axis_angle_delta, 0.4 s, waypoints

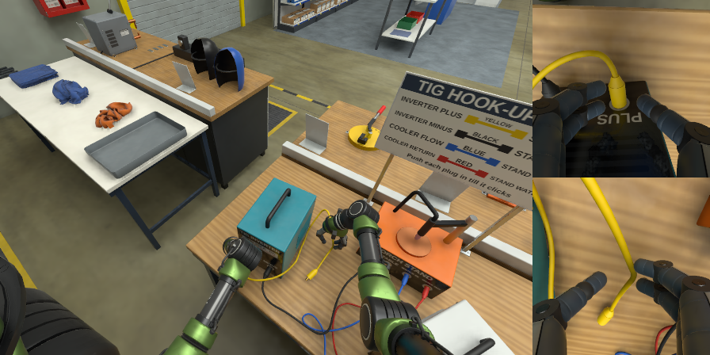R 611 -160 83, -2 -3 -100, -16 -99 3, 29, tips 0 -24 146, 12 21 146, -12 23 147. L 479 164 103, 18 -9 -98, 52 85 2, 32, tips 0 25 145, 12 -24 147, -12 -24 147. Base. Camera 113 13 978, 66 11 -74, 17 -99 0

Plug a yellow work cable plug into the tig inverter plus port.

right position: -7.1 2.7 4.2; rotation: 0.01 0.70 -0.71 10.5; gripper: 2.8; thumb: 0.0 0.0 0.0; index: 0.0 0.0 0.0; middle: 0.0 0.0 0.0
left position: 0.1 3.1 4.7; rotation: -0.90 0.25 0.37 3.1; thumb: 0.0 0.1 0.0; index: 0.0 0.0 0.0; middle: 0.0 0.0 0.0
base: 0.0 0.0 0.0
